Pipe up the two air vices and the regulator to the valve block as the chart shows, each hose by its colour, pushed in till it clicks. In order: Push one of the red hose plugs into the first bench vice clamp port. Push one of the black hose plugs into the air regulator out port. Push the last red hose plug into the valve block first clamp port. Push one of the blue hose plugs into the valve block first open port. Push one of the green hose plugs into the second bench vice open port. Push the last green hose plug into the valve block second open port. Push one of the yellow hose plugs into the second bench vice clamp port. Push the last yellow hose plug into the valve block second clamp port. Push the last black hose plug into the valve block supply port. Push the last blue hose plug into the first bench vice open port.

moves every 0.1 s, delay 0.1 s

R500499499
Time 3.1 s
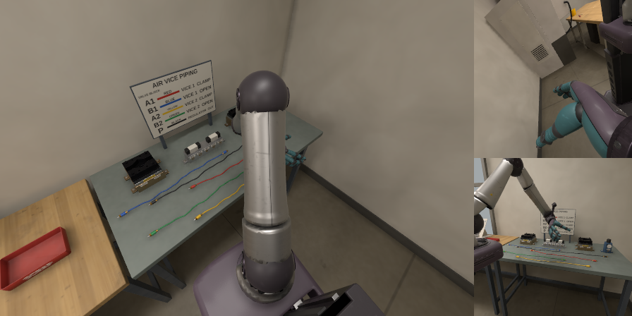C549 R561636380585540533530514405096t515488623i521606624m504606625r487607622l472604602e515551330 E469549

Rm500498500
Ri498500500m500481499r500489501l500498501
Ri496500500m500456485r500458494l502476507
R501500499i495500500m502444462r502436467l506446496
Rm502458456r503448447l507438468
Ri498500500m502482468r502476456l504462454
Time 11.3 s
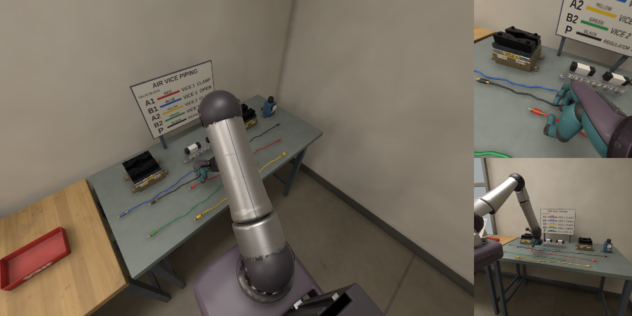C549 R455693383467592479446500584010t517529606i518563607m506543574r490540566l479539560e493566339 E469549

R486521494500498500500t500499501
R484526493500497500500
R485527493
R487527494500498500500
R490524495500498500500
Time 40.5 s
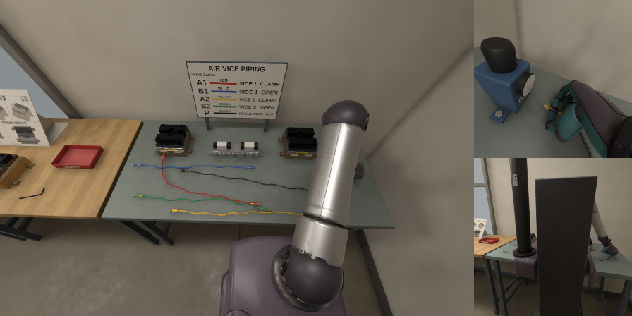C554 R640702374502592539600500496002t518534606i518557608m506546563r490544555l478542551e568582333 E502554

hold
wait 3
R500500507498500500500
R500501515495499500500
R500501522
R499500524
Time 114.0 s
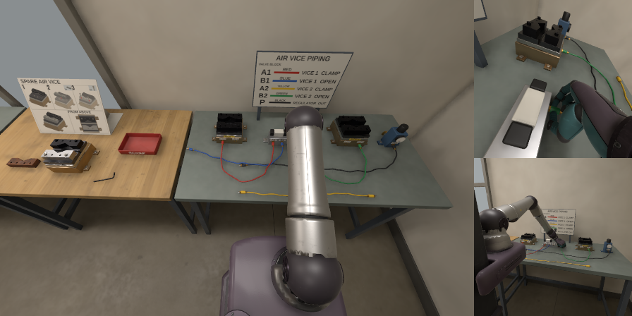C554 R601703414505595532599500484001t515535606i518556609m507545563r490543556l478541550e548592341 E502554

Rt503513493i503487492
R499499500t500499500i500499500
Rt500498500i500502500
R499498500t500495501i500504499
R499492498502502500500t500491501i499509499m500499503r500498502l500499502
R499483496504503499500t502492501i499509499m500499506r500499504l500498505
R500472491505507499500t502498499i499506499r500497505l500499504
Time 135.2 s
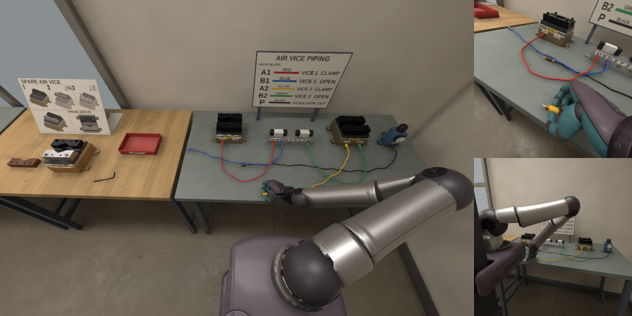C554 R534708344461592495486500599004t518532606i519558608m506544574r490540566l478539559e618599296 E502554

Rt501510496i502492495m500500497l501500497
R500498499t501506498i501494498m500500497r500500497
R500492500500501500500m500500497r500500497l501500498
R502485501500504500500m500500497l501501498
R505478505500508500500m500500497r500500497l500500498
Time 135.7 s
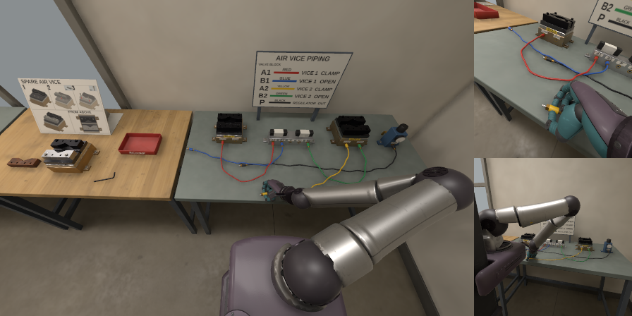C554 R535706344461592495488500599002t518534606i519558608m506544568r490540561l479539555e618597296 E502554

R509474509500511500500
R514473513500515500500m500500497r500501497l500500498
R518473518500518500500
R521475522500521500500m500500497r500501498l500501498e492474495
R523476525500523500500
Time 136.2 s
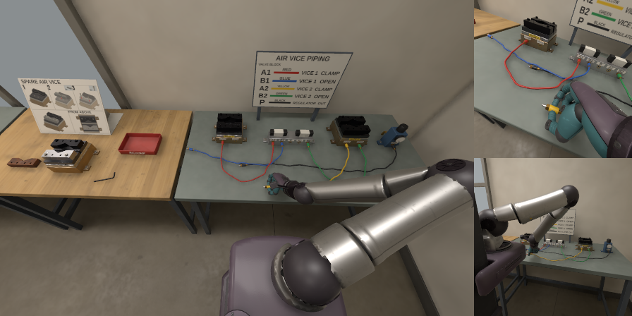C554 R540696350461592503508500600002t518534606i519558608m506544564r490541557l479540552e615586294 E502554

R525479527500524500500
R526480528501525500500t500505498m500501499r500501499l500501499
R527483528501525500500
R527484528500525499500
R527486528500525499500
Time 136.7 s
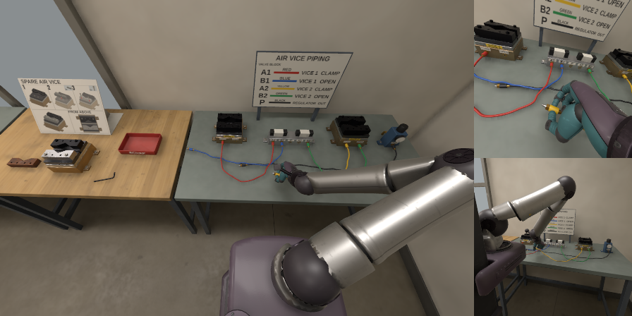C554 R551689362464592516541500591002t518534606i519558608m506545563r490542556l478541551e610577295 E502554

R527488529500525499500
R527490529500525500500e487491512
R528491529500524500500
R528493529500524500500
R528495529500525500500
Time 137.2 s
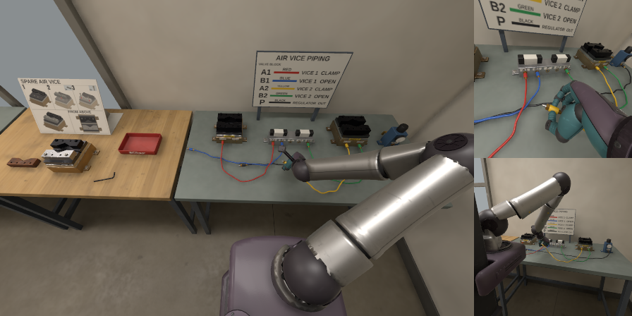C554 R561685373470592526567500575002t518534606i519558608m506545563r490542556l478541551e605573299 E502554

R529497530500525499500
R529500530500525499500
R529502530500525499500e492511521
R529505529500525500500
R528508529500525500500r499501499l500501500
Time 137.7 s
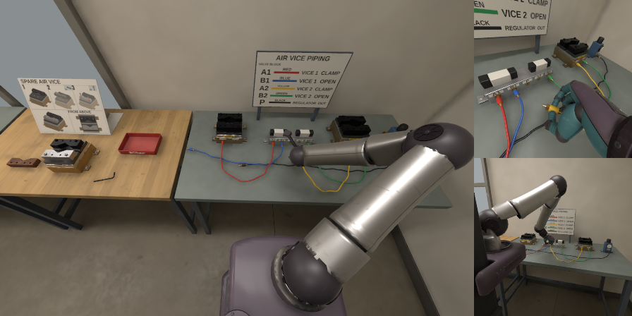C554 R574685385481592534588500547002t518534606i519558608m506545563r490542556l478541551e601574306 E502554

R527511529500525500500
R525516528500524499500
R523520527500523499500
R519525523500522499500
R515528520500519500500
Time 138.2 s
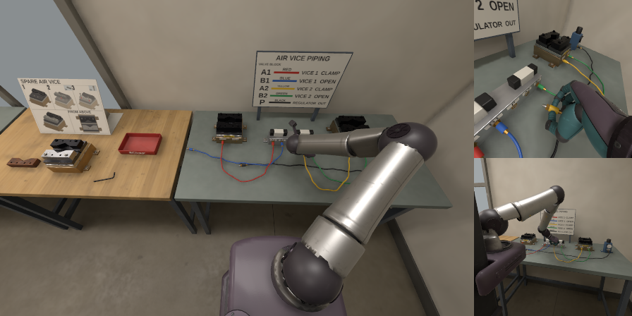C554 R585692398495592539599500513002t518534606i519558608m506545563r489543556l478542551e597585318 E502554

R509530515500516500500t500506497i501493496
R506528511500512500500
R502520506500508499500e494524513
R501511502t501505498
hold
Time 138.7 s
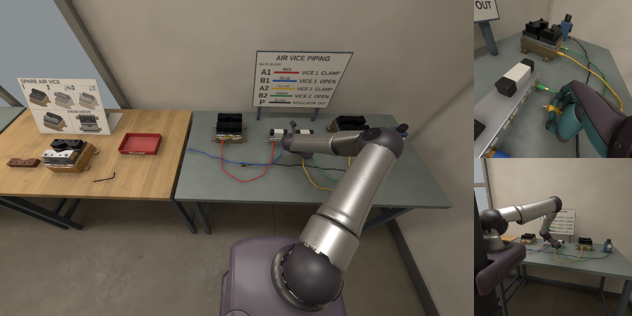C554 R588702403501592539600500497002t517534606i518558608m506545563r489543556l478542551e594596325 E502554

hold
hold
hold
R501500506498502501500
R501501513496503501500
R501501520496503501500
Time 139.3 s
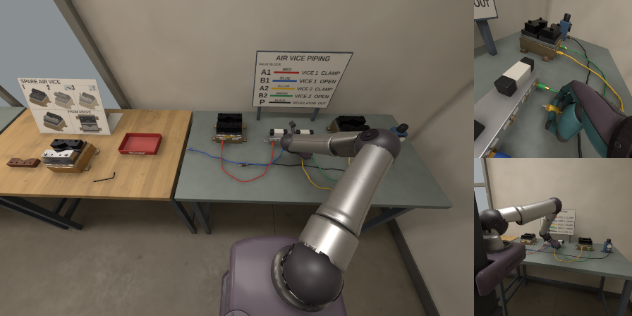C554 R588702404502593538600500495002t518534606i518558608m506545563r489543556l478542551e593598326 E502554

R501500522497502500500
R500499520
R501499516
R500499512500501500500
R500499509501503500500
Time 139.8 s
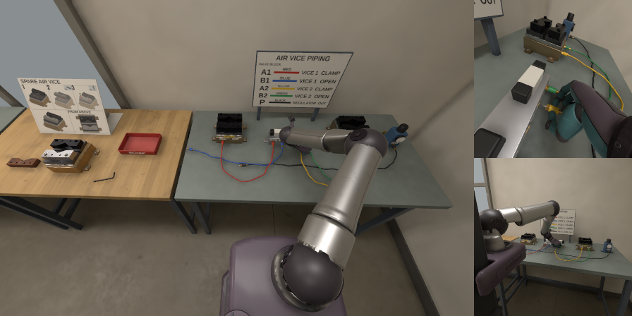C554 R589703411502594534600500493002t518534606i518558608m506545563r489543556l478542551e590601329 E502554

hold
R499499503t501506497
Rt502508496i502491495
Rt502509496i502490494
Rt502511495i502489493
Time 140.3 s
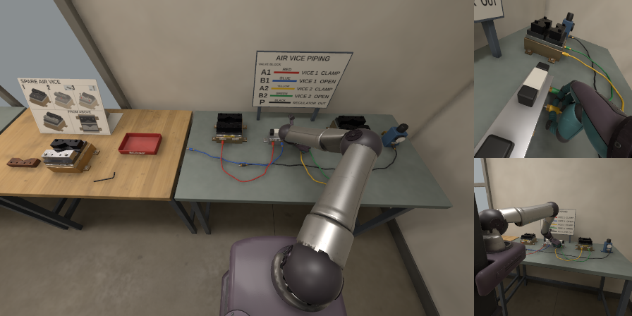C554 R589703413503594535600500490002t517535605i519558608m506545563r489543556l478542551e588603331 E502554

Rt502512494i502487492
Rt503516492i504484490
R499498503500501500500t504522486i505479484
R498498505500502500500t504523485i502478483
R498498507501503500500t505524484i505477483
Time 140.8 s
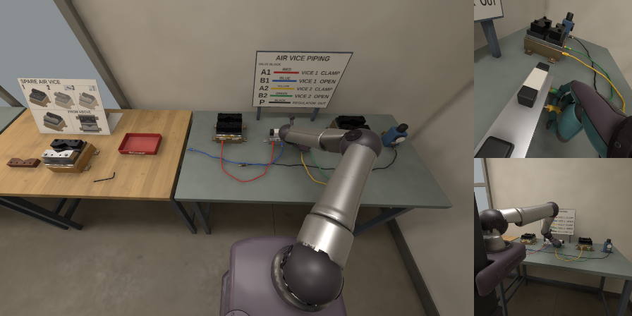C554 R589703413503594535599500490001t516535605i519557607m506545563r489543556l478542551e588603331 E502554

R498499509502505500500
R497499510504508499500
R497499511505510499500
R498499510506504499500
R501499510506496500500
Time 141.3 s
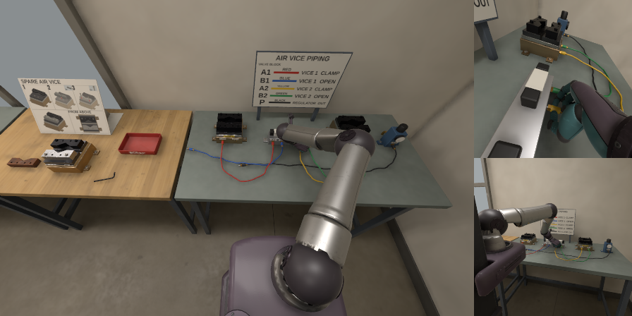C554 R589703416508592538598500480000t515536605i518558607m506545563r489543556l478542551e585606334 E502554

R502497508500489500500
R502496508494488501500
R501495509490495501500
R499495509489504501500
R497496509495509500500
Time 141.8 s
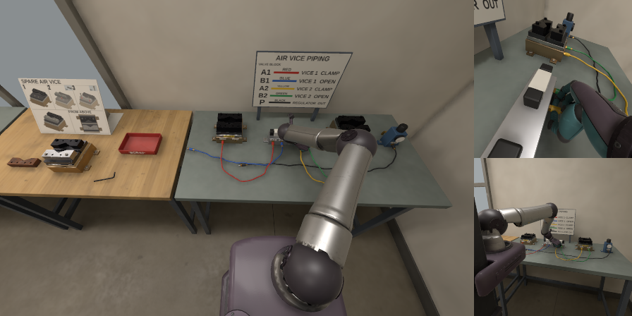C554 R589703417504593535599500489000t514536605i518558607m506545563r489543556l478542551e586604333 E502554

R497497507502510500500
R497497505505504499500
R499498502504497500500
R499498499502494500500
R499498497501493500500
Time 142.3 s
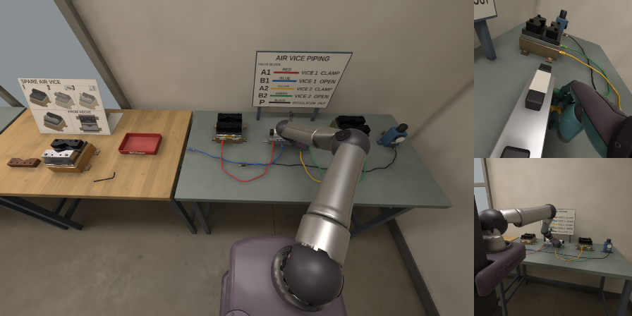C554 R589703416506594534598500482000t513536605i518558608m506545563r489543556l478542551e585605334 E502554

hold
R499498498
hold
hold
hold
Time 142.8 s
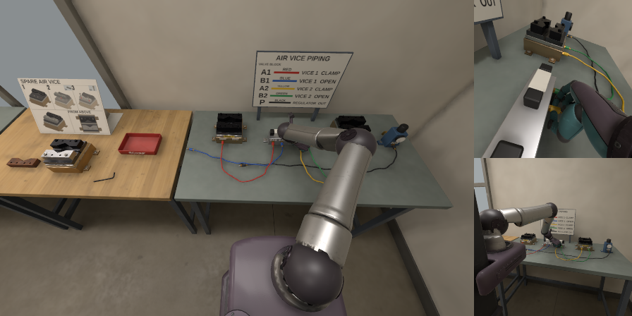C554 R589703415505594535599500487000t515536605i518558608m506545563r489543556l478542551e586604332 E502554

Rt503513493i503487493
R499498500t499500500i500499500
Rt500498500i500502500
Rt500496501i500503500
Rt501497500
hold
Rt500500499i500500499
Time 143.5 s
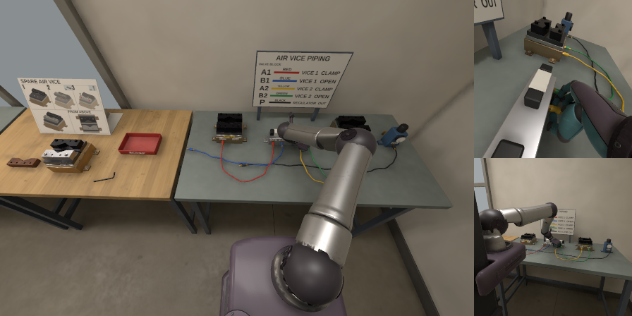C554 R589703415504594535599500487006t515532606i518561608m506545563r489543556l478542551e586604332 E502554

hold
R500495498
R500487497502498500500
R500476494503495500500i500499500
R500467490504491500500t501500500i500500501m500499502r500499502l500499501
R498463485503487500500t502500501m500499506r500499504l500499502e519465477
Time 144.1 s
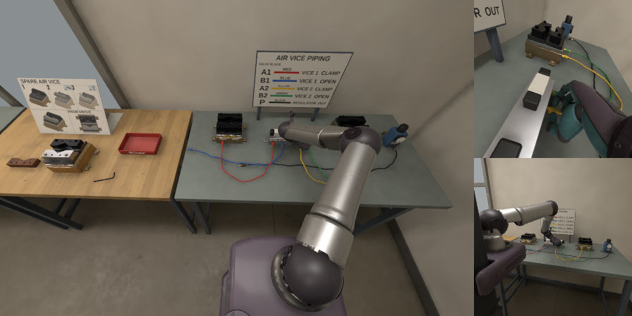C554 R589697414503593537600500491006t515532605i518561608m506545563r489543556l478542551e588598329 E502554

R496463480502483500500i500501500m500500507r500498507l501498505
R490469478501480500500m500500506l501499503
R483477479501477500500t501500500m500500506r500500503l501499505
R475485481500476500500t501500500m500500502r500500502l501499504
R471490482500476500500m500500502r500500502
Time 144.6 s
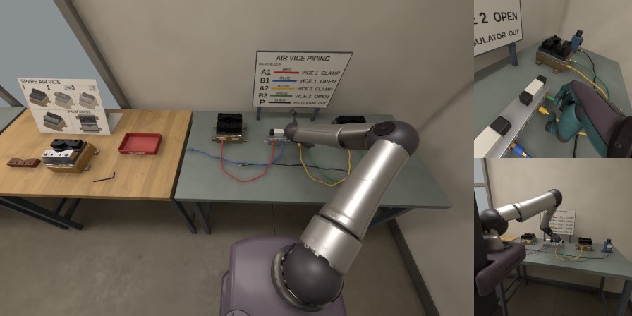C554 R584686407493592539598500518006t517532606i518562608m506544572r490541563l478540557e595584319 E502554

R468494483500475500500m500500502
R466496483500475500500m500500502r500500502l500500501
R465497484500475500500e506491489
R464498484500475500500
R464499485500475500500
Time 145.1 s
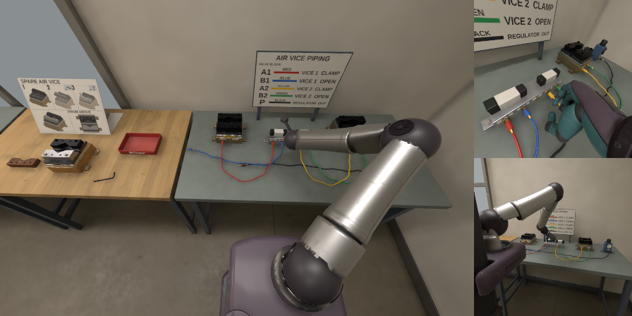C554 R571684402482592534588500547006t517532606i518562608m506544574r490541565l478539559e596579315 E502554

R463500486500475500500
R463500486500475501500
R463500486500475501500
R462501486500475500500e505501496
R462501486500475500500
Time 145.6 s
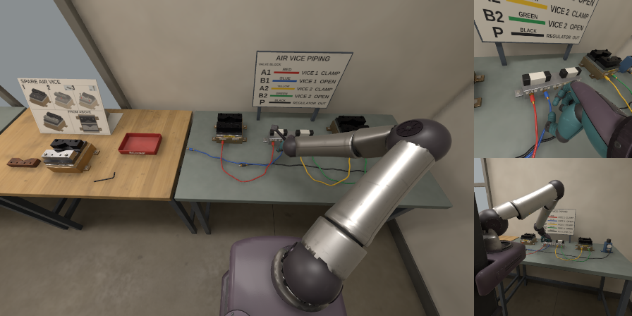C554 R555684395470592525564500577006t517532606i518562608m506544574r490541566l478539559e597577312 E502554

R461502487500476500500
R462502487500476501500
R461503487500475501500
R462503487500475500500
R462504487501475500500
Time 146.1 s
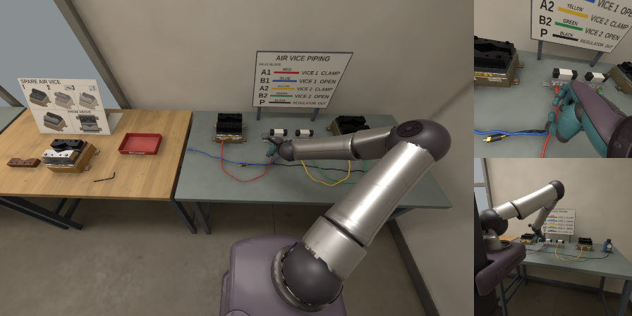C554 R539686390463592513535500594006t517532606i518562608m506544574r490541566l478539559e597578313 E502554

R462505487501476500500
R464507487500477501500
R467508489500480501500
R473511491500483500500
R478514492500486500500
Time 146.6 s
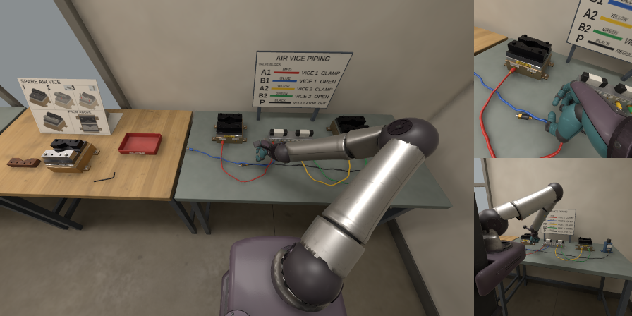C554 R525689386461592502505500600006t517532606i518562608m506544574r490541566l478539559e595580317 E502554

R485513494500490500500
hold
hold
hold
hold
